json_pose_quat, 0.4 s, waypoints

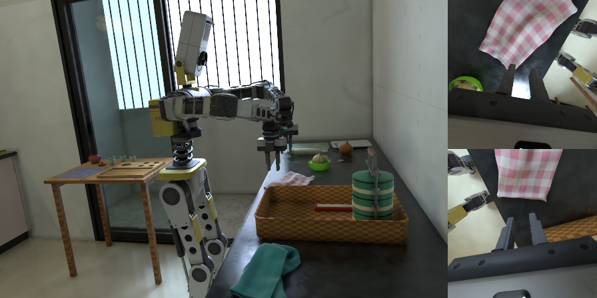R 415 -120 111, 0 0 -100, 99 -11 0, 26. L 452 52 138, -1 -1 -100, -99 -10 1, 26. Base. Camera 605 -1472 495, -27 94 -21, 96 26 -9
{"right": {"position": [0.415, -0.120, 0.111], "rotation": [0.001, -0.744, -0.669, 0.000], "gripper": 0.026}, "left": {"position": [0.452, 0.052, 0.138], "rotation": [0.005, 0.743, -0.670, -0.001], "gripper": 0.026}, "base": [0.000, 0.000, 0.000]}

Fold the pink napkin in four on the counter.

{"right": {"position": [0.394, -0.103, 0.099], "rotation": [0.000, -0.836, -0.548, -0.001]}, "left": {"position": [0.471, 0.126, 0.105], "rotation": [0.003, 0.562, -0.827, -0.002]}}
